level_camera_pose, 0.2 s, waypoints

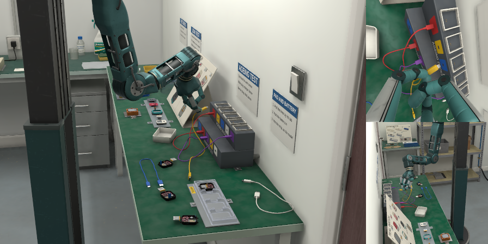R 70 609 1773, 43 88 19, 77 -24 -60, 7, tips 0 -7 146, -18 -11 98, -6 3 147. Base. Camera 775, 0 35 94, 100 -1 0
R517652693543588519577476440007t500500500i500500500m500500500 B500500500

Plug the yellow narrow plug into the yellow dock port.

R518656697535593511573480434007t500512492i500500501m514492489
